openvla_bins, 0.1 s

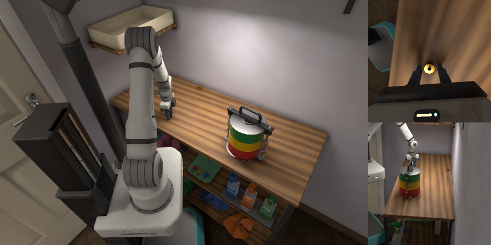R -83 -41 1192, 7 72 70, 24 -69 68, 39. Base. Camera 810, -7 -71 -70

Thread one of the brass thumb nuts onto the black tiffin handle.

128 128 128 128 128 128 30 128 128 128
